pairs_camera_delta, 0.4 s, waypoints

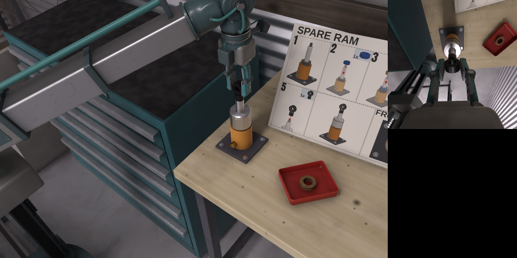R 112 -107 875, 13 70 70, 70 43 -57, 33. Base. Camera 1646, -13 -70 -70

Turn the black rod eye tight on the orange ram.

position x=+1 y=+0 z=-1 rotation rx=+0.2 ry=+1.1 rz=+1.0 grip=+21 | base forward=-1 left=+0 turn_left=+0.0
